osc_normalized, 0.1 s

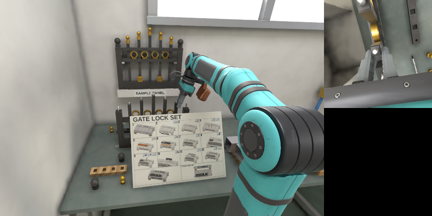R 577 -134 250, 10 29 -95, 94 -34 0, 15. Base. Camera -70 323 615, 78 -44 -44, -47 -88 3

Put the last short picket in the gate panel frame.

[-0.002, -0.003, 0.000, 0.000, 0.000, 0.000, 0.54, 0.000, 0.000, 0.000]
